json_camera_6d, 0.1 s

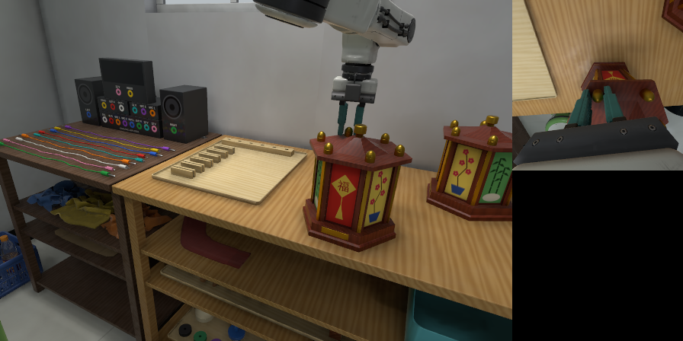R 225 -98 774, -2 92 39, 93 16 -32, 25. Base. Camera 415, 3 -92 -39
{"arm": {"position": [0.225, -0.098, 0.774], "rotation": [0.358, -0.355, 0.863, 0.933, 0.161, -0.321], "gripper": 0.025}, "base": [0.000, 0.000, 0.000]}

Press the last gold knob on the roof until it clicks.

{"arm": {"position": [0.225, -0.098, 0.774], "rotation": [0.358, -0.355, 0.864, 0.933, 0.161, -0.321], "gripper": 0.025}, "base": [0.000, 0.000, 0.000]}
